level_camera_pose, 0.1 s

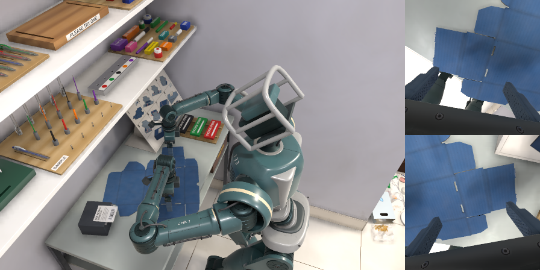R -164 1119 1117, 0 100 -1, -5 1 100, 110. L -148 1117 820, 0 100 -1, -4 1 100, 110. Base. Camera 1984, -1 68 73, 100 1 0
R459780529500600499495501600110 L463779455500600499496501600110 B500500500

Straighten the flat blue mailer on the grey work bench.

R459782529500600499495501600070 L463782455500600499496501600070
